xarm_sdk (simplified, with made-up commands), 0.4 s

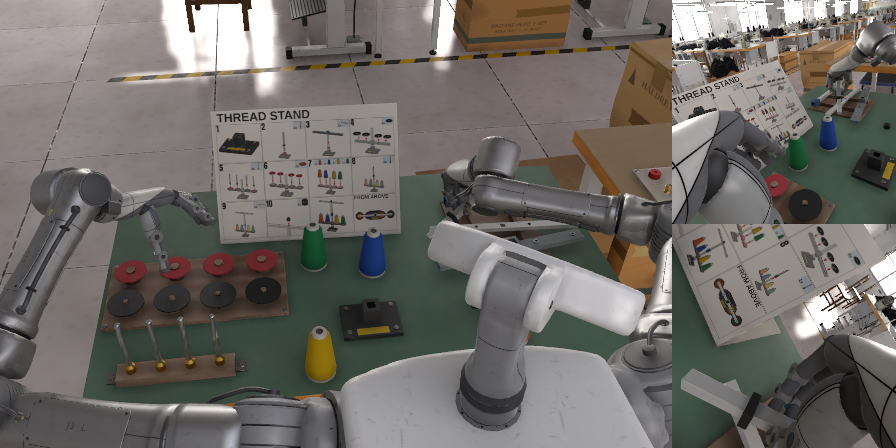R 762 -196 111, 12 -22 -97, 91 42 2, 10, tips 16 37 134, 26 63 135, 7 63 135, -11 45 61. L 567 368 243, -17 -45 -87, -81 57 -13, 104, tips 9 10 133, 25 -112 135, 6 -113 135, -11 -113 131. Base. Camera -358 210 1028, 76 -9 -64, -12 -99 -1
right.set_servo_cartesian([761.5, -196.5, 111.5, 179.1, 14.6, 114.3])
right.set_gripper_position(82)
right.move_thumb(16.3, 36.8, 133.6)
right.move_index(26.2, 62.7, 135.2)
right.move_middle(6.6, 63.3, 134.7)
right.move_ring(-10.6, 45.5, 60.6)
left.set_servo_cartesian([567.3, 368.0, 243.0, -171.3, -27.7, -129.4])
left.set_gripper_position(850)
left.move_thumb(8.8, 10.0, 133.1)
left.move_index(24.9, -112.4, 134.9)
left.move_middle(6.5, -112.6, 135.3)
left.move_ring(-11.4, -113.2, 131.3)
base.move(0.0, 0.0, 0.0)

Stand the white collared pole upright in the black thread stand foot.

right.set_servo_cartesian([724.7, -126.2, 117.1, 179.4, 33.3, 132.2])
right.set_gripper_position(0)
right.move_thumb(18.9, 63.2, 123.2)
right.move_index(23.3, 48.9, 129.5)
right.move_middle(5.9, 51.3, 128.8)
right.move_ring(-11.6, 47.0, 60.1)
left.set_servo_cartesian([567.1, 368.3, 242.9, -171.3, -27.7, -129.4])
left.move_thumb(8.8, 9.9, 133.1)
left.move_index(24.9, -112.5, 134.8)
base.move(-0.1, 0.1, 0.0)
